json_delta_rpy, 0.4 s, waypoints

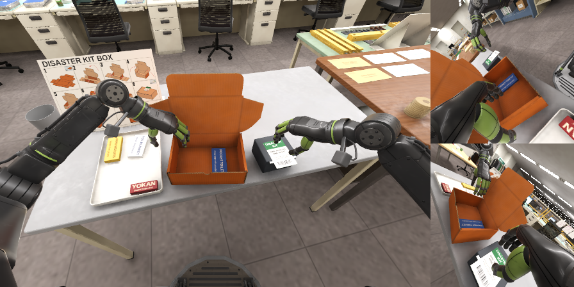R 453 -218 930, 18 19 -97, 66 70 26, 40, tips 16 19 124, 21 74 125, 4 74 125, -12 74 122, -28 77 109. L 480 149 907, 6 -1 -100, -2 100 -1, 78, tips 15 0 124, 21 -93 125, 4 -94 125, -13 -94 122, -27 -95 107. Base. Head 0 50. Camera 99 -1 1364, 64 0 -77, 0 -100 0

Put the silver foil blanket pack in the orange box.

{"right": {"position": {"x": -0.1, "y": 0.2, "z": 0.1}, "grip": 0.41, "thumb": {"thumb_x": 0.6, "thumb_y": -0.4, "thumb_z": -0.3}, "index": {"index_x": 0.9, "index_y": 0.0, "index_z": -0.2}, "middle": {"middle_x": 0.0, "middle_y": -0.6, "middle_z": 0.1}, "ring": {"ring_x": 0.1, "ring_y": -0.5, "ring_z": -0.4}, "little": {"little_x": 0.0, "little_y": 0.2, "little_z": 0.0}}, "left": {"position": {"x": 13.6, "y": 106.9, "z": -3.2}, "rotation": {"roll": 0.4, "pitch": -2.2, "yaw": -0.1}, "thumb": {"thumb_x": -0.2, "thumb_y": 0.0, "thumb_z": 0.0}, "index": {"index_x": 0.0, "index_y": 0.2, "index_z": 0.0}, "middle": {"middle_x": 0.0, "middle_y": 0.2, "middle_z": 0.0}, "little": {"little_x": 0.0, "little_y": -0.2, "little_z": 0.0}}, "base": {"forward": -0.1, "left": 0.0, "turn_left": 0.0}, "head": {"pan": 0.1, "tilt": 0.0}}
